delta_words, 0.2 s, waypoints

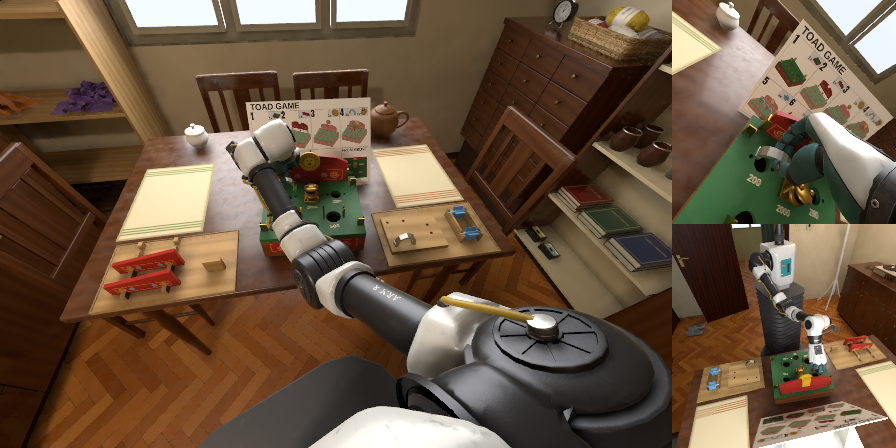R -145 521 608, 2 100 0, -11 0 99, 11, tips 15 33 124, 23 59 125, 6 59 125, -10 42 56, -22 42 51. Base. Head -30 48. Camera 684, 1 77 64, 100 -2 0

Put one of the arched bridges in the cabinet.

R down 9 tipaway 0 close 11t502517494i499492497m500493497r500500500l500500500 B500500500 E501500
